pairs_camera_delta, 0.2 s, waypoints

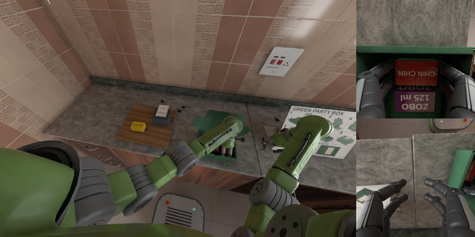R 499 157 646, 3 50 86, -98 -16 13, 35, tips 18 -26 147, 18 25 147, -18 26 146, -18 -25 146. L 303 193 765, 17 64 75, -22 77 -60, 78, tips 19 49 147, 18 -45 147, -18 -45 147, -18 49 147. Base. Head 12 52. Camera 1631, 0 -61 -79

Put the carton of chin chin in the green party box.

R: position x=+0 y=+0 z=+0 rotation rx=-0.2 ry=+0.1 rz=-0.1 grip=+1 thumb thumb_x=+0 thumb_y=+0 thumb_z=+0 index index_x=+0 index_y=+1 index_z=+0 middle middle_x=+0 middle_y=+0 middle_z=+0 ring ring_x=+0 ring_y=+0 ring_z=+0 | L: position x=+1 y=+0 z=+1 rotation rx=+0.1 ry=+0.1 rz=-0.1 grip=-2 thumb thumb_x=+0 thumb_y=+1 thumb_z=+0 index index_x=+0 index_y=-1 index_z=+0 middle middle_x=+0 middle_y=-1 middle_z=+0 ring ring_x=+0 ring_y=+1 ring_z=+1 | base forward=+0 left=+0 turn_left=+0.0
